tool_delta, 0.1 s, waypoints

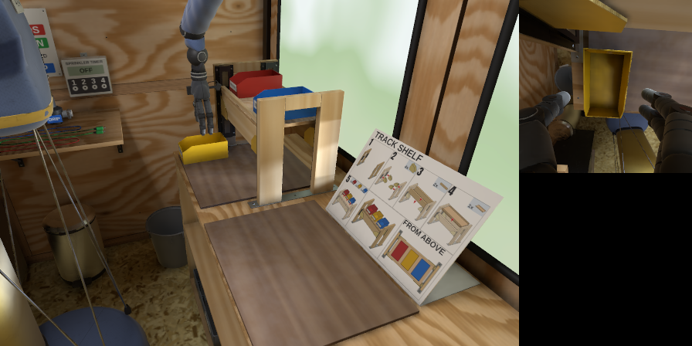R -228 507 1349, -1 100 0, 36 1 -93, 122, tips 0 -73 177, 15 71 179, -15 72 178. Base. Camera 661, 0 48 88, 100 0 0

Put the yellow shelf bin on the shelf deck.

R500500540500500500501t500500500i500500500m500499501
